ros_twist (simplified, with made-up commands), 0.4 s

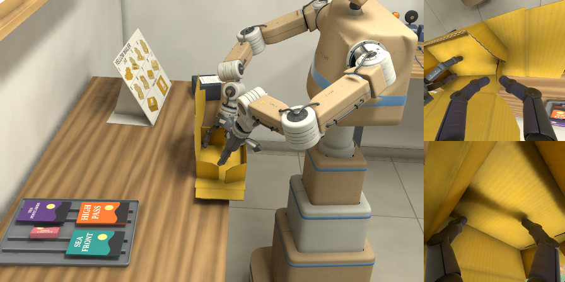R 434 -52 18, 27 17 -95, -54 84 0, 102, tips 0 -59 146, 0 59 146. L 427 130 96, 32 -35 -88, 36 90 -23, 16, tips 0 17 146, 0 -16 147. Base. Camera 596 1700 1048, -7 -87 -49, -100 7 3

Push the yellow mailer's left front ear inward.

right_twist: {linear: {x: -0.001, y: 0.002, z: 0.001}, angular: {x: 0.00, y: 0.00, z: 0.00}}
right_gripper: {position: 0.086}
right_thumb: {thumb_x: 0.000, thumb_y: 0.000, thumb_z: 0.000}
right_index: {index_x: 0.000, index_y: 0.000, index_z: 0.000}
left_twist: {linear: {x: -0.077, y: 0.099, z: -0.084}, angular: {x: -0.10, y: -0.01, z: -0.30}}
left_gripper: {position: 0.016}
left_thumb: {thumb_x: 0.000, thumb_y: 0.000, thumb_z: 0.000}
left_index: {index_x: 0.000, index_y: 0.000, index_z: 0.000}
cmd_vel: {linear: {x: 0.000, y: 0.000}, angular: {z: 0.000}}
